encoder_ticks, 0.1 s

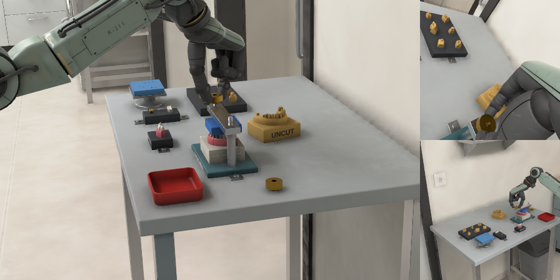R joints -1 34 84 15 -83 -23, 758 85 117, 0 0 -100, 89 46 0, 10, tips 19 35 147, 21 76 150, 8 52 78, -13 50 70. Torso joints 677. Camera 297 -1141 495, 32 88 -34, 93 -36 -4
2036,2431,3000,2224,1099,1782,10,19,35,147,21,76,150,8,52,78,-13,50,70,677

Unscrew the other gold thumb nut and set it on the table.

2069,2479,2915,2355,1051,1562,0,21,44,145,23,62,145,8,53,76,-13,51,68,677
